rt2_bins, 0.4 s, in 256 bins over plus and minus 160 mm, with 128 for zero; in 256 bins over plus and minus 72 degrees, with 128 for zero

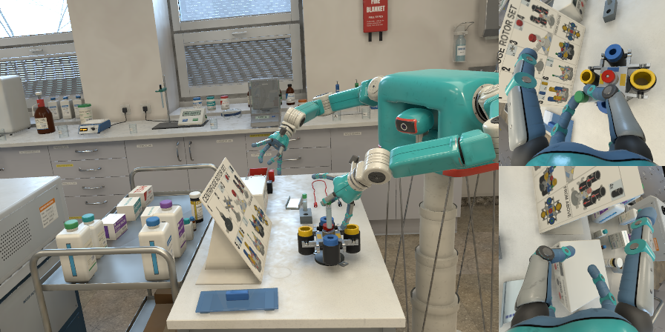R 516 -337 213, 72 26 -64, 34 -94 1, 31, tips 0 -22 123, 90 0 114, 0 22 123, -92 0 112. L 516 155 210, 26 -74 -62, -94 -33 0, 12, tips 0 12 123, 80 0 119, 0 -13 123, -80 0 119. Base. Camera 1091 1239 679, -30 -91 -28, -94 33 -8

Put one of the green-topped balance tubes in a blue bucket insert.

0 128 128 128 128 128 128 191 128 128 128 128 128 128 128 128 128 128 128 128 131 139 117 128 128 129 255 128 128 128 128 128 128 128 128 128 128 128 128 128 128 128
